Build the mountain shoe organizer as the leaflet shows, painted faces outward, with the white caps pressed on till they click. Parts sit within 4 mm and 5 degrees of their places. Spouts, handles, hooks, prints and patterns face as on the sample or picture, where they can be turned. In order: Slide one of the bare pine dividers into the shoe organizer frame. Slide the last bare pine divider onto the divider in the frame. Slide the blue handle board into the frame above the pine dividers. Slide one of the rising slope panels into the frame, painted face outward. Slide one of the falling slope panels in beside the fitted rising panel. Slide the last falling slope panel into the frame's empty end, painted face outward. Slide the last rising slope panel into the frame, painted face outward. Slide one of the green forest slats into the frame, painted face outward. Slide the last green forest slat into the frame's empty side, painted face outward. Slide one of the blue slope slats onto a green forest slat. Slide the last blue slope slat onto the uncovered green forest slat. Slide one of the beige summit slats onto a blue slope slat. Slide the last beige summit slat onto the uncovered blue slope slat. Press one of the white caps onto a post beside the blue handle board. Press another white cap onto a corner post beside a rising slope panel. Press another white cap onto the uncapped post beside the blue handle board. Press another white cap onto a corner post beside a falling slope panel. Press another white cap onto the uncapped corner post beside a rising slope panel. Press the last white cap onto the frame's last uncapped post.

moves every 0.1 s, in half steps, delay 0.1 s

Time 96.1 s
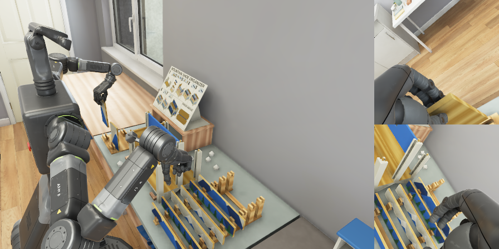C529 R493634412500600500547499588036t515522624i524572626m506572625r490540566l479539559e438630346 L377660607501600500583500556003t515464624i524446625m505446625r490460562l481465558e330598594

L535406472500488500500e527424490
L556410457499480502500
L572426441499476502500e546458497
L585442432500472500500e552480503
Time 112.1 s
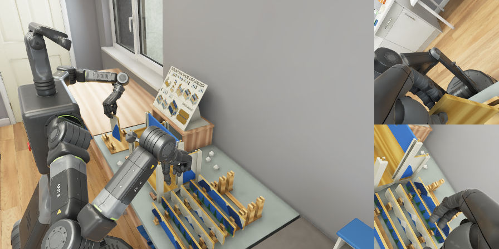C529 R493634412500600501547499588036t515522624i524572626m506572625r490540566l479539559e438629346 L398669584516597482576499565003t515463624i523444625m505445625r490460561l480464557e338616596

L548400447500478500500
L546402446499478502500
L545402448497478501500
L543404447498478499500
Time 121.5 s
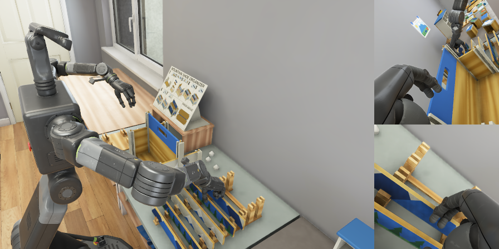C529 R532696453500600500584500554036t515522624i524572626m506572625r490540566l479539559e481610377 L426638557535592482428538558060t515491624i524416625m506416625r490460566l479461560e320606590

L427468596489486496500
Re499500502 L427468596487486495500e436524455
L432470590488486493500
L439472580490488494500
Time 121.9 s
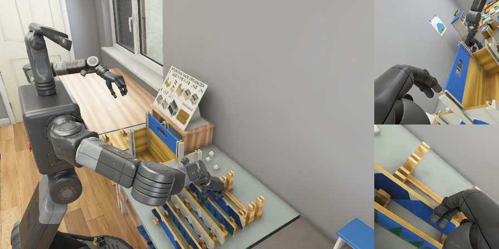C529 R532696453500600500584500553036t515522624i524572626m506572625r490540566l479539559e481610377 L412632576540589478425546547060t515491624i524416625m506416625r490460566l479461560e304610581

L455480560493490496500
L470486538
L487494518
L497496505
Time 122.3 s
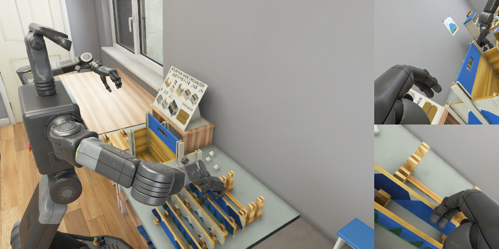C529 R532696453500600500584500554036t515522624i524572626m506572625r490540566l479539559e481610377 L404629586544587477424550541060t515491624i524416625m506416625r490460566l479461560e298612577

hold
hold
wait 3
R499500497
L504500498
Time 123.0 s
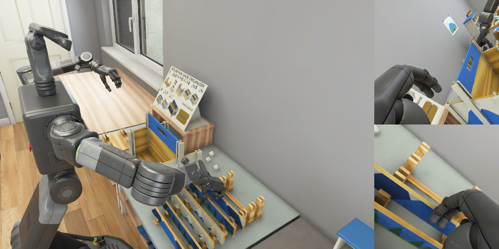C529 R532696453500600500584500554036t515522624i524572626m506572625r490540566l479539559e481610377 L403628587544587477424550541060t515491624i524416625m506416625r490460566l479461560e298612577

hold
L501498498
hold
hold
R500506500t500505500i500494500m500495500
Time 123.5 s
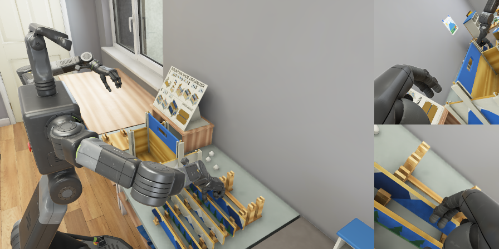C529 R532696452500600500584500554036t515522624i524572626m506572625r490540566l479539559e481610377 L404628586544587477424550541060t515491624i524416625m506416625r490460566l479461560e298612577

R500514500
R499522502t500505500i500494500m500495500
R499526502t500505500i500494500m500495500
R499528502t500504500i500494500m500495500
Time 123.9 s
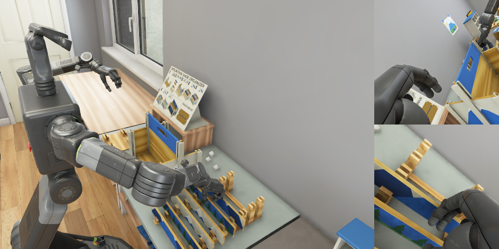C529 R532699453500600500585500553025t515527624i524566626m506567625r490540566l479539559e482611378 L404628586544587477424550541060t515491624i524416625m506416625r490460566l479461560e298612577

R500526500t500504500i500494500m500495500
R500520500t500504500i500494500m500495500
R501512498t500505500i500495500m500495500
R500506500t500505500m500495500
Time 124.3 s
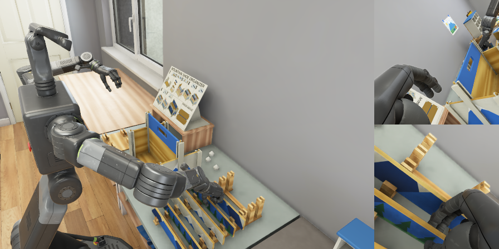C529 R532704453500600500584500554013t515532624i524559626m506561626r490540566l479539559e483613379 L404628586544587477424550541060t515491624i524416625m506416625r490460566l479461560e298612577

Rt500505500
Rt501506498i499495498m500497498
Rt502516494i498490496m500493496r500501498l500500498
Rt502521491i497487495m499490495r500500497l501500497
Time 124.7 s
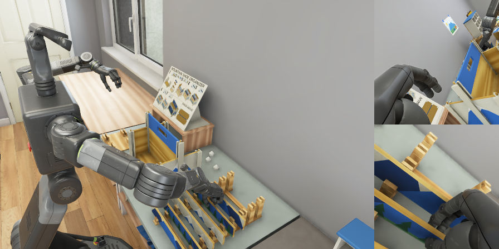C529 R532704453500600500585500553006t515536624i524556626m506557625r490540566l479539559e483614380 L404628586544587477424550541060t515491624i524416625m506416625r490460566l479461560e298612577

Rt502518493i498489496m499492497
Rt502519492i498488495m499492496r500500497l501501497
Rt502518493r500500497
Rt502517494i497489496l500500498
